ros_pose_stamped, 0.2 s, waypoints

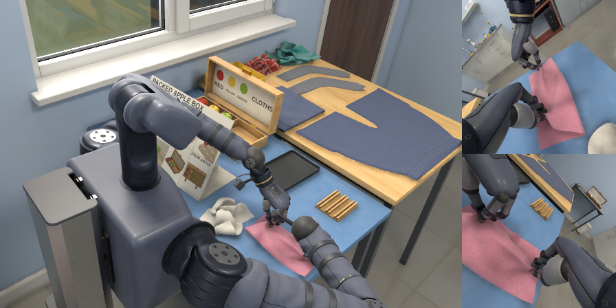R 521 -130 33, -1 0 -100, 98 18 -1, 0, tips 13 37 124, 24 48 125, 6 50 125, -10 43 56, -22 42 51. L 521 32 35, 0 0 -100, -27 96 0, 0, tips 13 -40 125, 23 -48 125, 6 -51 125, -10 -43 56, -22 -42 51. Base. Camera -279 -627 1061, 54 59 -60, 77 -63 7
right_pose: {position: {x: 0.5206, y: -0.1300, z: 0.0326}, orientation: {x: -0.641, y: -0.767, z: 0.004, w: 0.001}}
right_gripper: {position: 0.0000}
right_thumb: {thumb_x: 0.0133, thumb_y: 0.0374, thumb_z: 0.1244}
right_index: {index_x: 0.0237, index_y: 0.0480, index_z: 0.1250}
right_middle: {middle_x: 0.0065, middle_y: 0.0497, middle_z: 0.1250}
right_ring: {ring_x: -0.0097, ring_y: 0.0426, ring_z: 0.0558}
right_little: {little_x: -0.0219, little_y: 0.0418, little_z: 0.0508}
left_pose: {position: {x: 0.5205, y: 0.0319, z: 0.0347}, orientation: {x: -0.136, y: 0.991, z: 0.000, w: 0.001}}
left_gripper: {position: 0.0000}
left_thumb: {thumb_x: 0.0131, thumb_y: -0.0403, thumb_z: 0.1249}
left_index: {index_x: 0.0232, index_y: -0.0478, index_z: 0.1249}
left_middle: {middle_x: 0.0062, middle_y: -0.0508, middle_z: 0.1255}
left_ring: {ring_x: -0.0100, ring_y: -0.0429, ring_z: 0.0558}
left_little: {little_x: -0.0218, little_y: -0.0420, little_z: 0.0510}
base: {forward: 0.0000, left: 0.0000, turn_left: 0.000}

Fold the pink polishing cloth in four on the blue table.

right_pose: {position: {x: 0.5258, y: -0.1291, z: 0.0284}, orientation: {x: -0.641, y: -0.767, z: 0.004, w: 0.001}}
right_thumb: {thumb_x: 0.0194, thumb_y: 0.0733, thumb_z: 0.1059}
right_index: {index_x: 0.0185, index_y: 0.0312, index_z: 0.1170}
right_middle: {middle_x: 0.0040, middle_y: 0.0332, middle_z: 0.1154}
right_ring: {ring_x: -0.0102, ring_y: 0.0420, ring_z: 0.0563}
right_little: {little_x: -0.0212, little_y: 0.0410, little_z: 0.0515}
left_pose: {position: {x: 0.5257, y: 0.0327, z: 0.0295}, orientation: {x: -0.129, y: 0.992, z: 0.000, w: 0.001}}
left_thumb: {thumb_x: 0.0200, thumb_y: -0.0779, thumb_z: 0.1049}
left_index: {index_x: 0.0181, index_y: -0.0320, index_z: 0.1165}
left_middle: {middle_x: 0.0042, middle_y: -0.0332, middle_z: 0.1145}
left_ring: {ring_x: -0.0101, ring_y: -0.0432, ring_z: 0.0556}
left_little: {little_x: -0.0215, little_y: -0.0420, little_z: 0.0510}
base: {forward: 0.0000, left: 0.0000, turn_left: -0.001}
